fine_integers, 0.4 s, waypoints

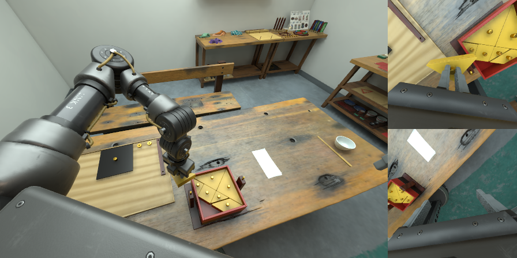R 433 -461 1209, 0 0 -100, 0 -100 0, 110. L 353 144 997, 0 0 -100, -33 -95 0, 13. Base. Head 16 48. Camera 126 22 1548, 64 18 -74, 27 -96 0
43308,-46109,120915,31405,-6,-7,11000,35294,14368,99697,-30964,5175,36,1271,0,0,0,2783,8367

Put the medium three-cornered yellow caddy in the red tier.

43286,-46150,120912,31419,-4,2,11000,31122,4014,100911,-30206,8590,17,0,19,18,-6,2781,8367
